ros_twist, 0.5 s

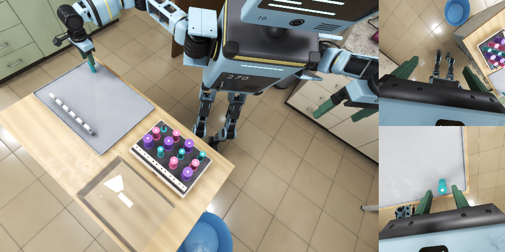R -5 -741 969, 0 0 -100, -62 -79 0, 48. L 412 129 1285, 0 0 -100, 0 -100 0, 110. Base. Camera 695 -343 1692, -46 11 -88, -1 99 13

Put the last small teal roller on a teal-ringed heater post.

right_twist: {linear: {x: -0.001, y: 0.001, z: -0.078}, angular: {x: 0.00, y: 0.00, z: 0.00}}
right_gripper: {position: 0.036}
left_twist: {linear: {x: 0.000, y: 0.000, z: 0.000}, angular: {x: 0.00, y: 0.00, z: 0.00}}
left_gripper: {position: 0.110}
cmd_vel: {linear: {x: 0.000, y: 0.000}, angular: {z: 0.000}}
